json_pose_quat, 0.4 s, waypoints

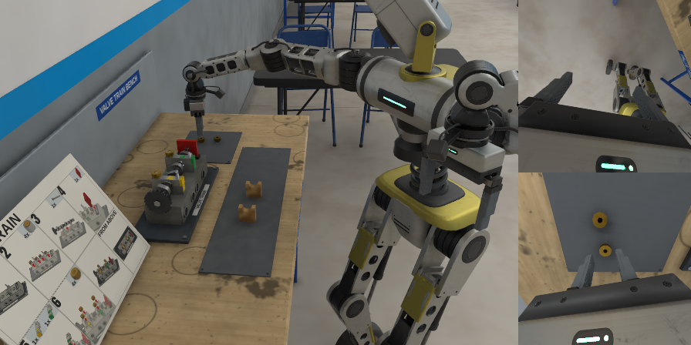R 342 -697 51, 0 0 -100, 37 93 0, 40. L 257 311 292, 0 0 -100, 0 -100 0, 110. Base. Camera 833 748 745, -38 -77 -50, -89 46 -4
{"right": {"position": [0.342, -0.697, 0.051], "rotation": [0.002, -0.188, -0.982, -0.001], "gripper": 0.040}, "left": {"position": [0.257, 0.311, 0.292], "rotation": [0.000, 1.000, 0.000, 0.000], "gripper": 0.110}, "base": [0.000, 0.000, 0.000]}

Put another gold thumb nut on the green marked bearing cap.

{"right": {"position": [0.343, -0.696, 0.016], "rotation": [0.001, -0.102, -0.995, 0.000]}}
